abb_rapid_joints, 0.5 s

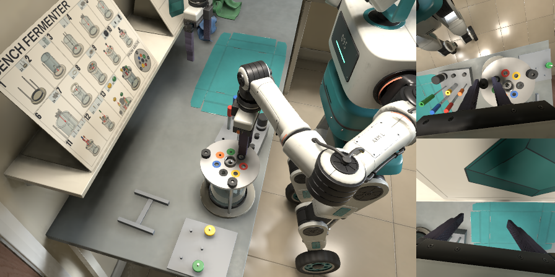R joints 103 37 -97 76 -80 94 -118, 549 -240 232, 0 0 -100, -39 -92 0, 128. L joints 100 46 -94 115 -82 90 48, 402 175 194, -1 -1 -100, 35 94 -1, 37. Torso joints 387. Base. Camera 501 791 973, 1 -63 -77, -100 -2 0
T_ROB_R: MoveAbsJ [103.1,36.9,-96.7,75.8,-80.1,93.6,-118.5], vmax, fine, tool0;
T_ROB_R: g_MoveTo 128.0;
T_ROB_L: MoveAbsJ [100.1,45.7,-94.2,114.6,-81.6,89.8,48.3], vmax, fine, tool0;
T_ROB_L: g_MoveTo 36.9;
Set_torso [386.7];
Set_base [0.0,0.0,0.0];

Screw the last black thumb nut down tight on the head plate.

T_ROB_R: MoveAbsJ [103.1,37.0,-96.7,75.8,-80.1,93.6,-118.5], vmax, fine, tool0;
T_ROB_L: MoveAbsJ [103.0,45.7,-97.3,114.8,-81.1,88.0,110.9], vmax, fine, tool0;
T_ROB_L: g_MoveTo 36.1;
